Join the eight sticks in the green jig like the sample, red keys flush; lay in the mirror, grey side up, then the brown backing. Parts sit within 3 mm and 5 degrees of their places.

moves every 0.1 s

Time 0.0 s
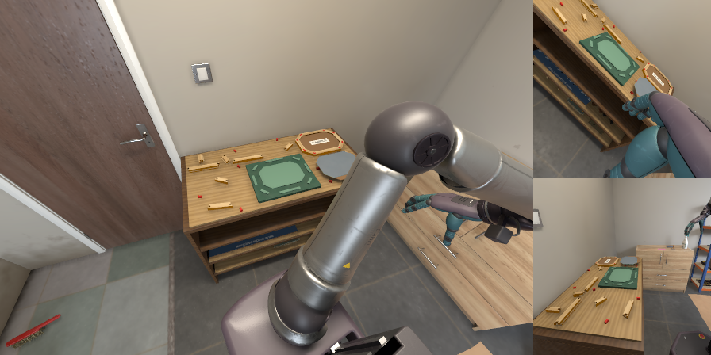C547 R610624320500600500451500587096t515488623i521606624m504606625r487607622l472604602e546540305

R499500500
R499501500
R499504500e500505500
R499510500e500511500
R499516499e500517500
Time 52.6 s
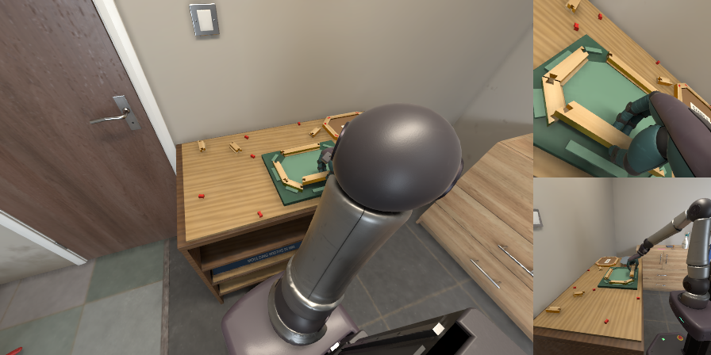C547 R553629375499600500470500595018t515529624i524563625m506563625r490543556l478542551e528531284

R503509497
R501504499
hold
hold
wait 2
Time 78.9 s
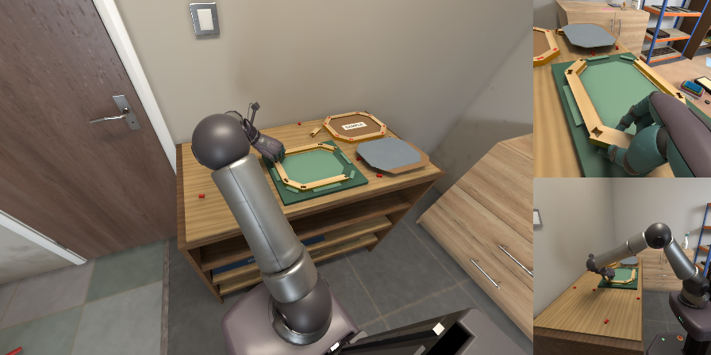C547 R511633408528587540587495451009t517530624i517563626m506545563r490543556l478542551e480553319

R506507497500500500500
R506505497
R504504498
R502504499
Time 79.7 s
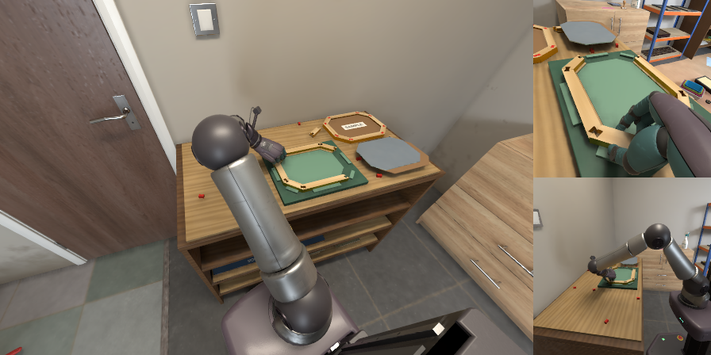C547 R512637407528587540587495451008t517530624i517563626m506545563r490543556l478542551e480554320

hold
hold
Rt501510497i500487496
R500500500t499500500i500499500
Rt500498500i500502500
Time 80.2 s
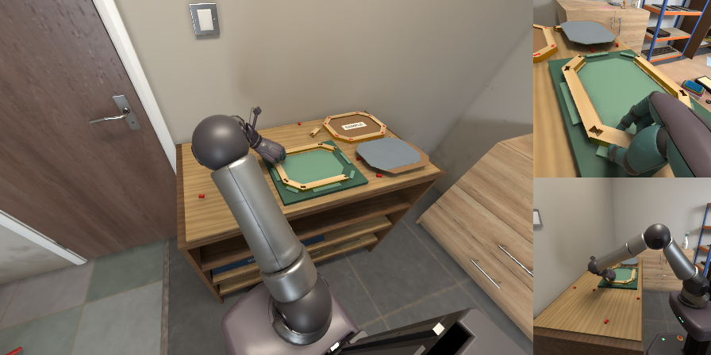C547 R512637407528587540587495451010t517530624i517565627m506545563r490543556l478542551e480554320

R500498500t500495500i501504500
R500492499t499492500i500507499m500499503r500499502l500499501
R501485499t499492500i499506498m500500506r500496504l501498505
R501477499t498497500i498502499m500500506r500499505l500499503
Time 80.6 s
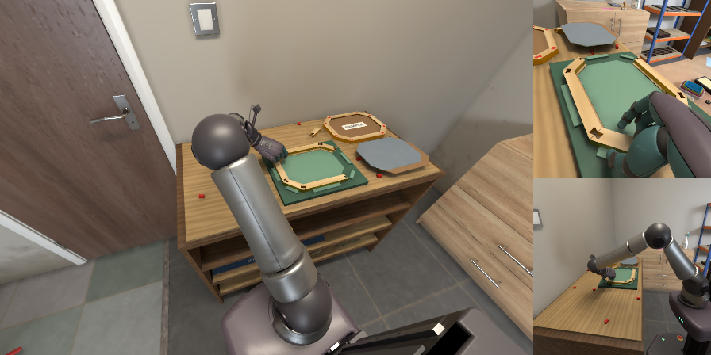C547 R512634407527587540587495451020t516522624i517572625m506544567r490541559l478540554e480553319

R501474499t499501501m500500506r500499503l501499506
R501477499t499502500m500499505r500501504l500499504
R501482500m500499504
R501489500i500499500m500500502r500500503l500500502
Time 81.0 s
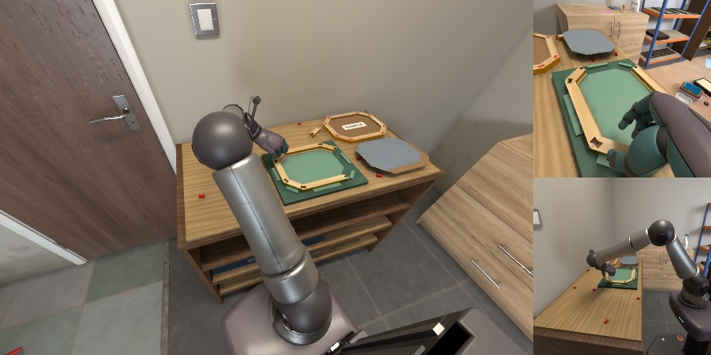C547 R512626407527587540587495451018t515524624i515571625m506543573r490541563l478539558e482551317

Rm500500502l501500501
Rr500500502
Rr500500502
Rr500499501
Rr500499501 B499499500
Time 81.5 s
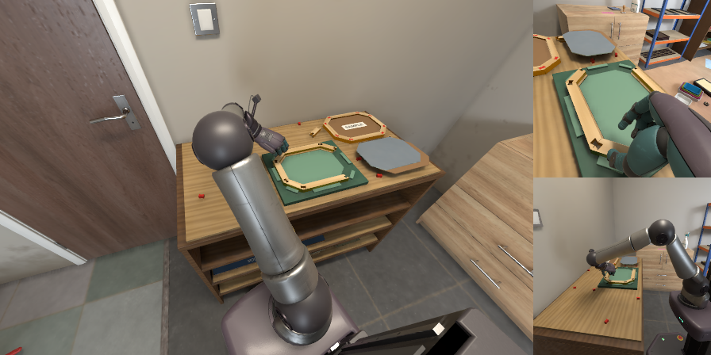C547 R512626407528587540587495451017t515524624i516570625m506543574r490541566l479539559e482550317

B498494500
B496484500
B494471500
B492460500
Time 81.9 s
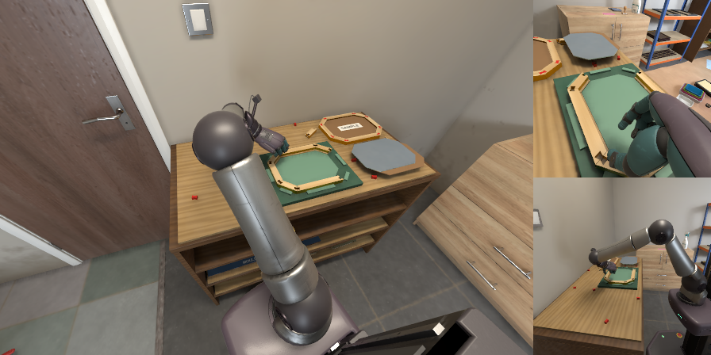C547 R513625407528587540587495451017t515524624i516570625m506543574r490540566l479539559e481550316

B489451500
B488445500
B487440500
B486437500
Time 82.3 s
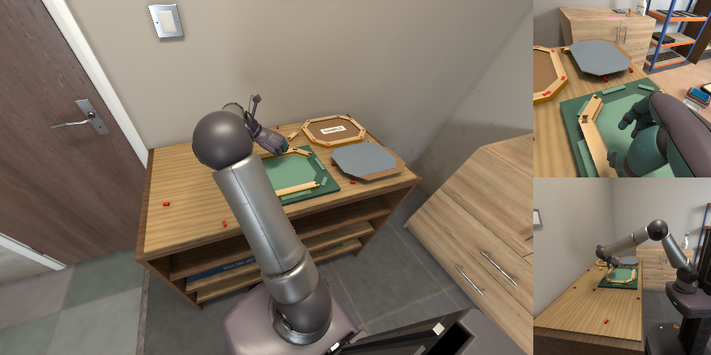C547 R512626407528587540587495451017t515524624i516570625m506543574r490540566l479539559e479550316

B486437500
B487440500
B488445500
B489451500
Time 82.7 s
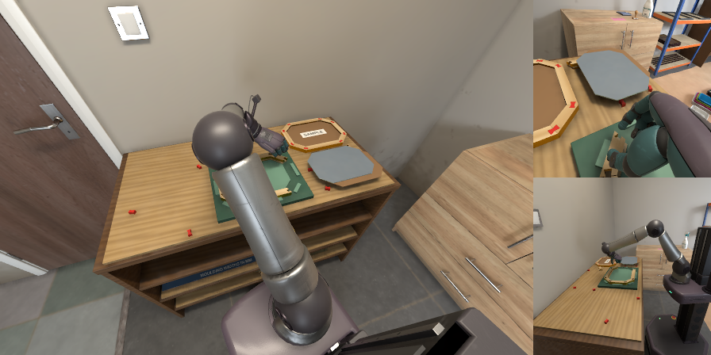C547 R512626407527587540587495451017t515524624i516570625m506543574r490540566l479539559e479550316

B491460500
B493470500
B496481500
hold
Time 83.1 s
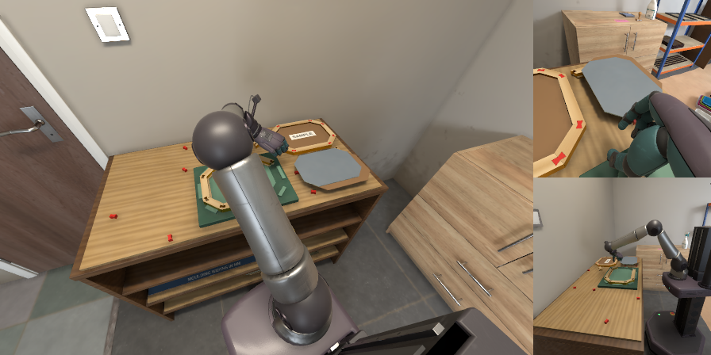C547 R512626407527587540587495451017t515524624i516570625m506543574r490540566l479539559e481550316

hold
hold
hold
hold
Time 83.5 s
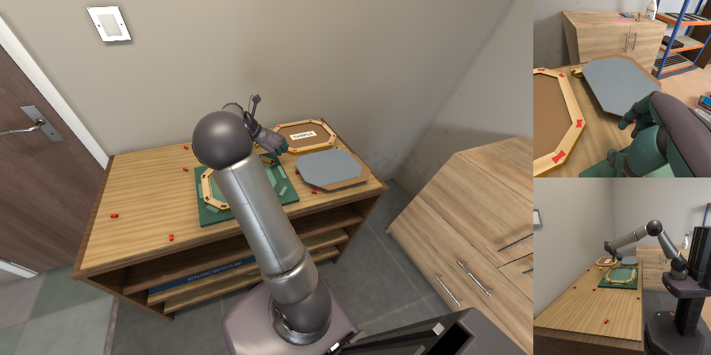C547 R512626407528587540587495451017t515524624i516570625m506543574r490540566l479539559e482550317

hold
hold
hold
R500500503499492500500t500498500i500501500
R499500507497482501500
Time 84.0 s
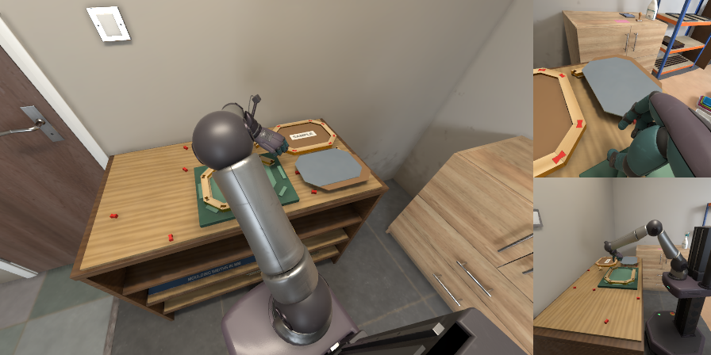C547 R512626407527587540588495453018t515524624i516570625m506543574r490540566l479539559e482550316

R499500511495471501500
R498499514494463502500
R497500518493456501500
R496500521492451501500
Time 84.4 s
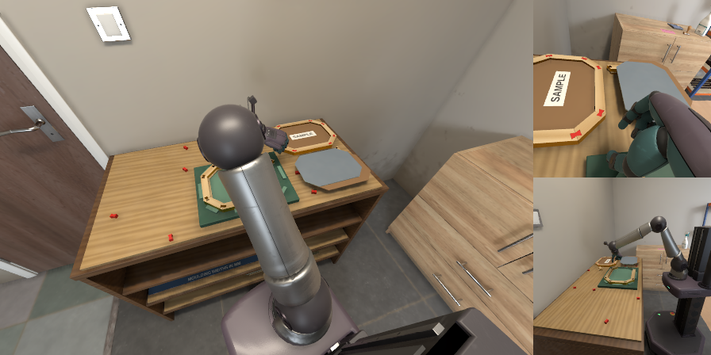C547 R510626412508591541600495492020t515522624i516571625m506543574r490540566l479539559e488544311

R496500523491448499500
R495500524491446498500
R495500524492446497500
R495500524493446496500
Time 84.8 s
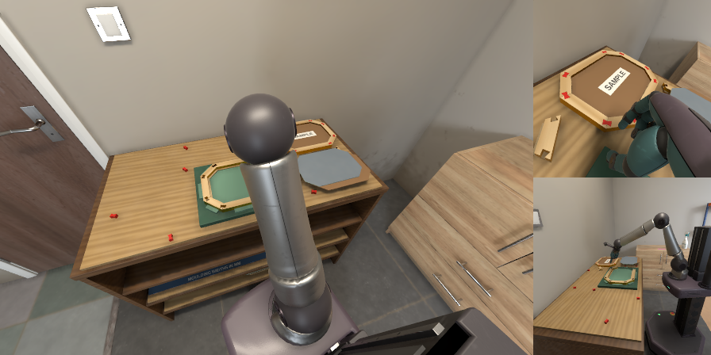C547 R507627420487595528584496554020t515522624i516571625m506543574r490540566l479539559e499540310

R495499524494447495500
R494499524495448494500
R494499524496448493500e568513526
R493499525498447493500
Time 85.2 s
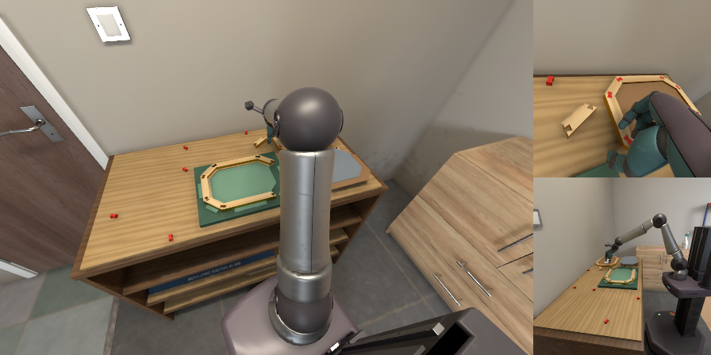C547 R504628428482598509534497594020t515522624i516571625m506543574r490540566l479539559e518541317

R493498525499446493500
R492498524500446493500
R492498523502446493500
R493498522503447493500
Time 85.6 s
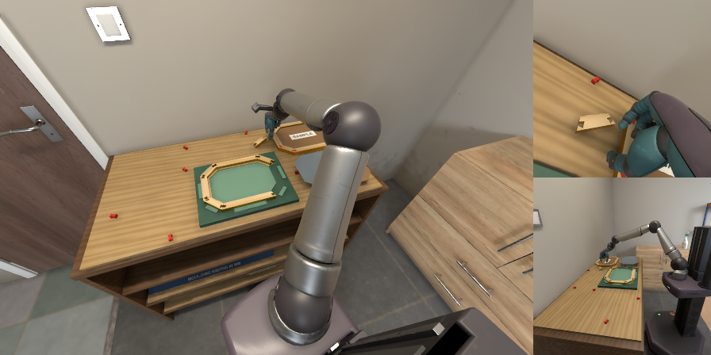C547 R501628436491600498469499595020t515522624i516571625m506543574r490540566l479539559e540554329

R494499520504452494500
R495501516503459495500
R496505511502470496500
R497509506502481497500
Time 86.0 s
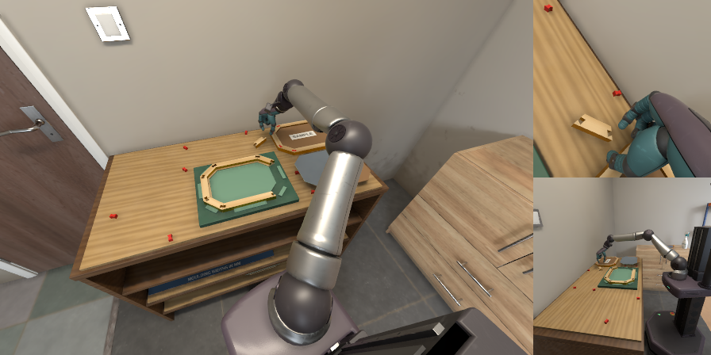C547 R499628443499600499426500567020t515522624i516571625m506543574r490540566l479539559e545570342

R499508502501490499500
R499504500
hold
hold
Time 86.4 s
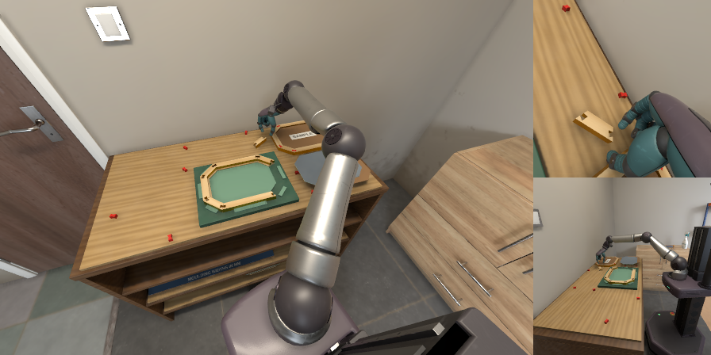C547 R499630443500600500420500560020t515522624i516571625m506543574r490540566l479539559e545574344

hold
R500499499
hold
hold
R499498499
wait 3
R494502498
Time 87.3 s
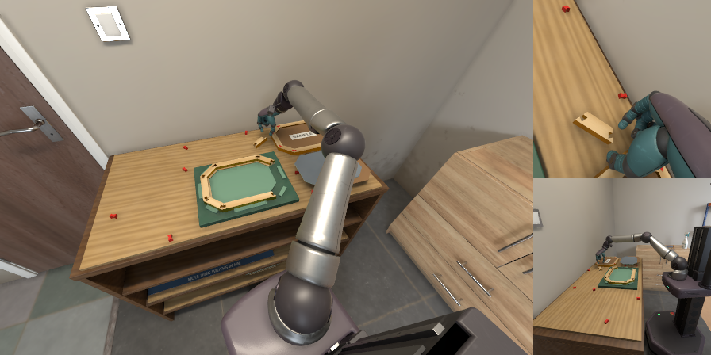C547 R499630444500600500420500560020t515522624i516571625m506543574r490540566l479539559e545574344

R488506497501500499500
R481512495
R479516494
R482519495
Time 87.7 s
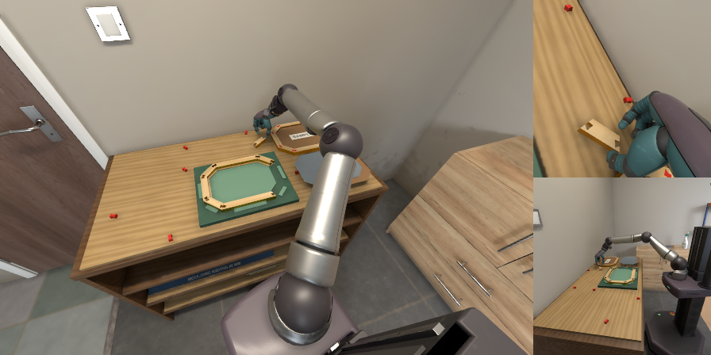C547 R493634443500600500420500560020t515522624i516571625m506543574r490540566l479539559e544573344

R488520496
R494518498
R498513499
R500507499
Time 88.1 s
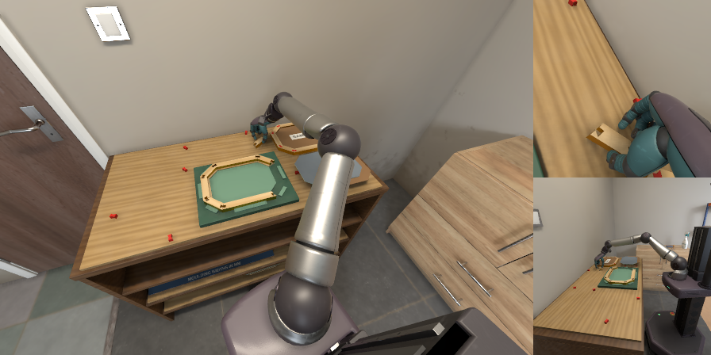C547 R490640442500600500420500560020t515522624i516571625m506543574r490540566l479539559e543575345

hold
hold
hold
Rt500504500i500495500
hold
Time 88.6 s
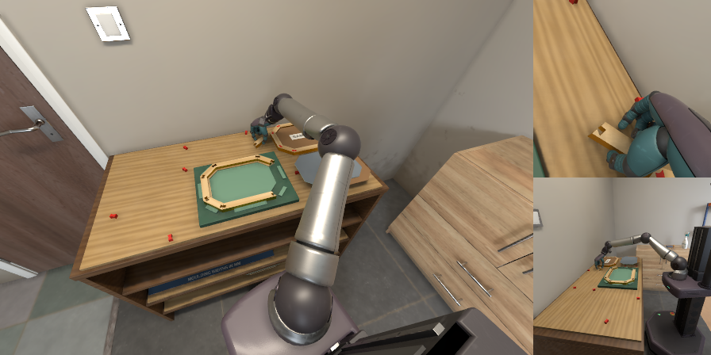C547 R491641442500600500420500560019t515523624i516571626m506543574r490540566l479539559e543575346

Rt500504500i500495500
Rt500504500i500495500
Ri500495500
Rt500503500i500495500
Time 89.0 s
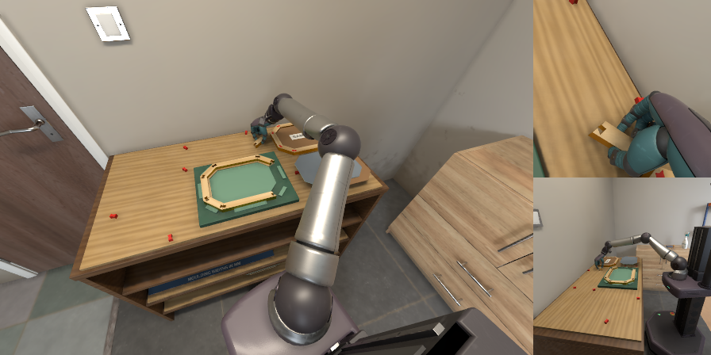C547 R491641442500600500420500560011t515527624i516565626m506543574r490540566l479539559e543575345

Ri500496499
Rt500510497i501488496m500500497r500500498l500500499
Rt502518494i503481493r500500497l500500497
Rt502521493i503480492m500500497
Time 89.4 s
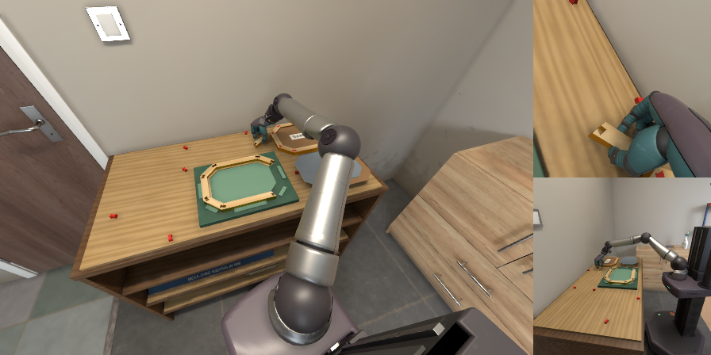C547 R491641442500600500420500560009t515528624i515562625m506543572r490540564l479540558e543575345

R500497499t502521493i504480492m500500497r500500497
R500488499m500500497r500500497l501501498
R500476497t502520494m500500497l501501498
R501464491m500500497r500500497l500501498e502486491
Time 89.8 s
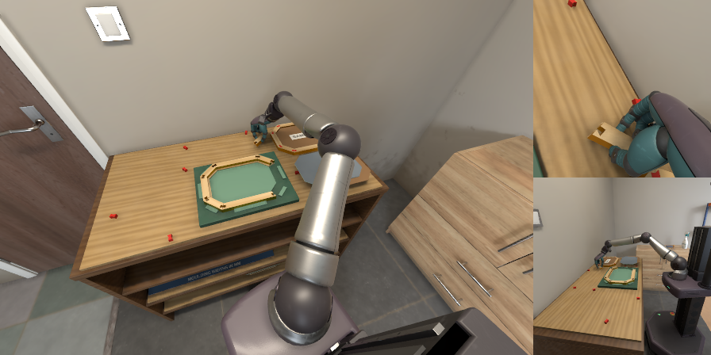C547 R491638442500600501420500560008t515529624i518562625m506544569r491540561l479540555e543574345

R504459481500499500500
R509468462500498500500m500500497r499500497l500500498
R514482444500496500500
R516494432500495500500t503520494m500500497r500501498l500501498
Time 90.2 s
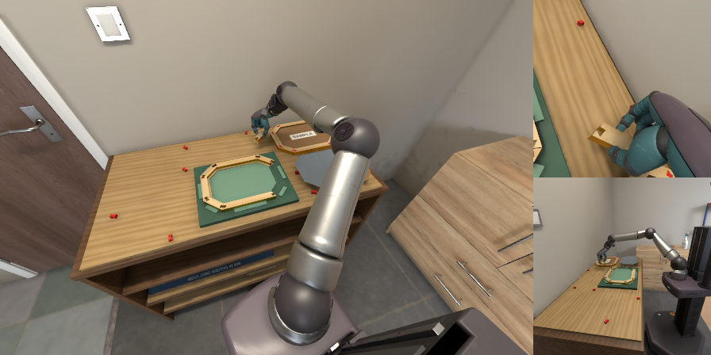C547 R493627431500600501419500558008t515529624i518562625m506544565r490540558l479541553e549564335

R517499428499495500500
R516500427499495500500
R516500427499495500500t504520493m500501499r499501499l500500499
R517500427500495500500e521477442
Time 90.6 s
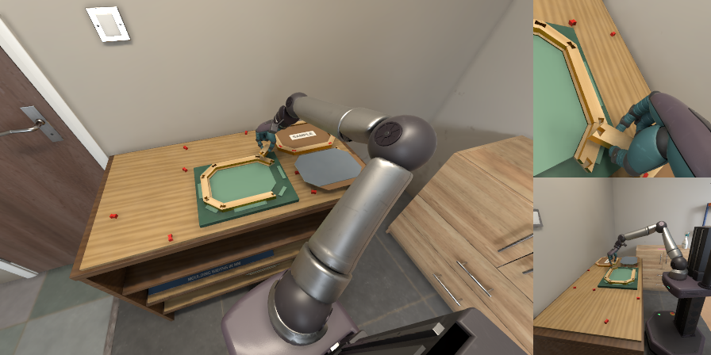C547 R499627406501600501416500554009t515529624i518562625m506544563r490541557l478542552e558552315

R517500427499495500500e518481440
R517500428499495500500r500502499e515484438
R516500429499495500500e511486438
R514500436e508489443
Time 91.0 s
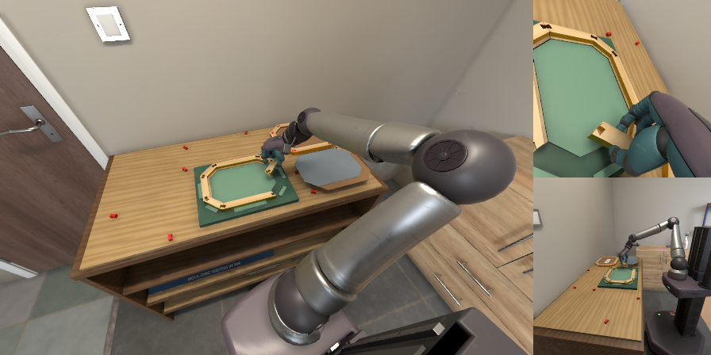C547 R505627381501600501413500549009t516529624i518562625m506545563r490543556l478542551e563545294

R512502447499497501500e506494452
R508508466
R504513482500498500500
R501511493
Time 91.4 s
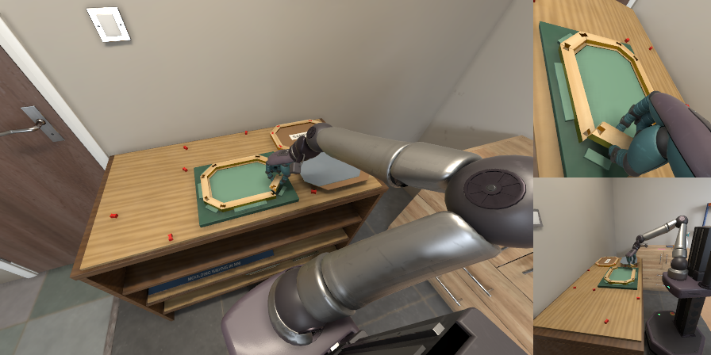C547 R508629367500600501411500546009t516529624i518562625m506545563r490543555l478541551e565544282

R500506498499499500500
Rt504520494i501479492
hold
hold
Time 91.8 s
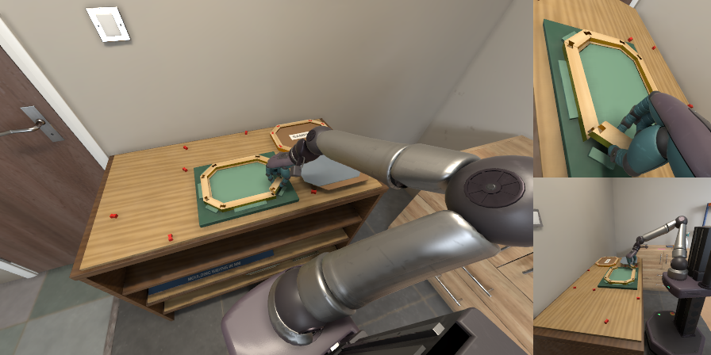C547 R508631366500600500411500545009t517529624i515562625m506545563r490543555l478541551e566544282

hold
hold
hold
R501500500
hold
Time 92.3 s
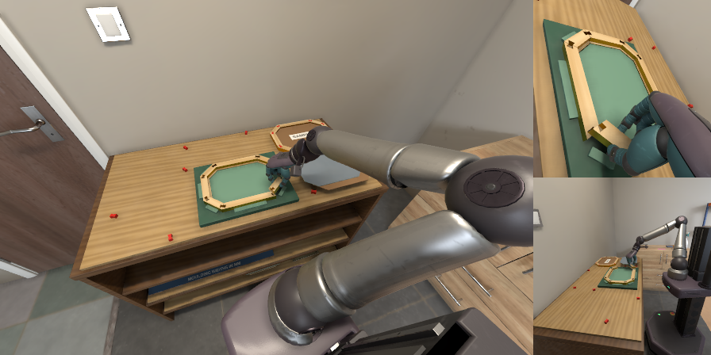C547 R508631366500600500411500545009t518529624i515562625m506545563r490543555l478541551e566544282

Rt500520493
hold
R500500499501500500500
hold
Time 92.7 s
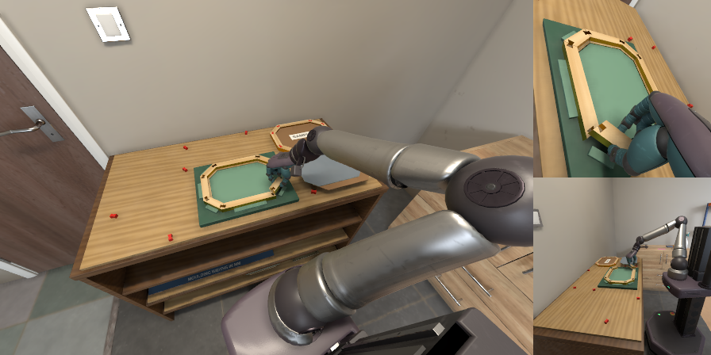C547 R509631366500600500411500545009t517529624i515563625m506545563r490543555l478541551e566544282

R502501500501498501500
R506501501503493503500
R508504502503491504500
R506507501
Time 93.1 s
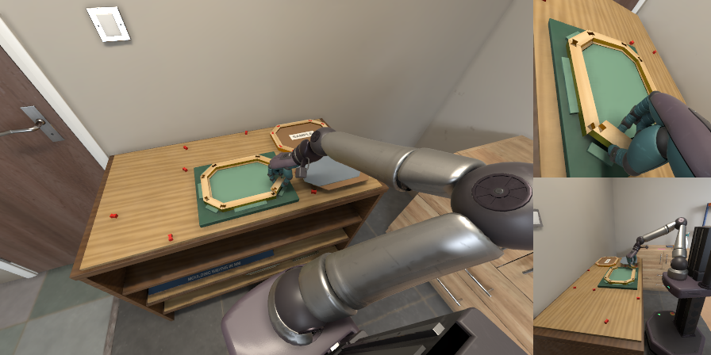C547 R510631367498600503408497540009t517530624i515563625m506545563r490543555l478541551e571548283

R501509500
R497508500
R495506500t500519494
R496505500
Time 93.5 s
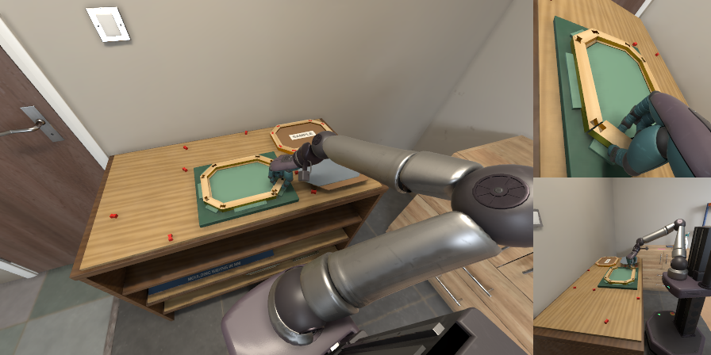C547 R510634367496600503408495538009t517529624i515563625m506545563r490543555l478541551e573550285

R498504500
R501504500
R501504499
R501504499
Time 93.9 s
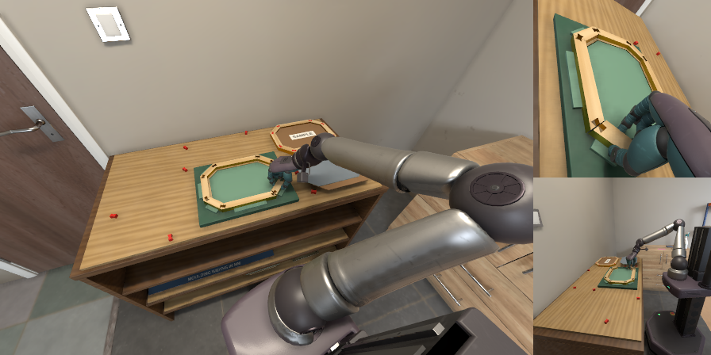C547 R510636367496600503408495538009t516529624i515563625m506545563r490543555l478541551e573550286

R500504499
hold
hold
R500501499t500515496i503484495
R500500499t500505499i501494499
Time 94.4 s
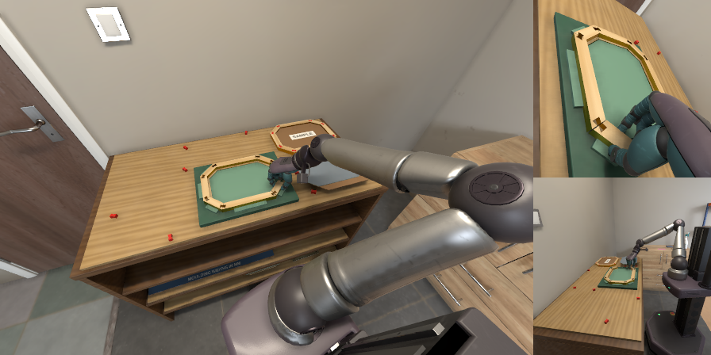C547 R510637367497600503408496538009t516530624i515563626m506545563r490543555l478541551e573550286

Rt500499500i500501500
R500497499t500496500i500503500
R500488499t500494500i500504499
R501478500501501501500t499485500i500515499m500501503r500498504l500499504
